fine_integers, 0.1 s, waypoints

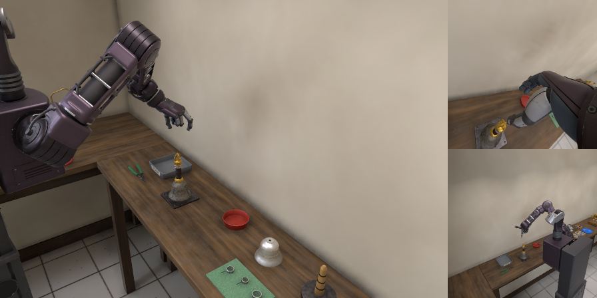R 507 -72 292, 23 7 -97, 57 -82 7, 55, tips 13 5 105, 20 72 106, 5 73 105, -8 34 55, -18 33 50. Base. Camera -146 -967 768, 62 64 -46, 72 -69 1
50715,-7199,29194,29727,9439,3745,5476,1265,534,10478,1962,7226,10556,516,7315,10530,-835,3382,5517,-1830,3317,4984,0,0,0

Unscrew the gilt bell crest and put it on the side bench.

50340,-6135,27049,29901,9877,3026,5498,1281,519,10412,1959,7245,10555,515,7334,10533,-840,3386,5511,-1762,3238,5068,-5,0,1
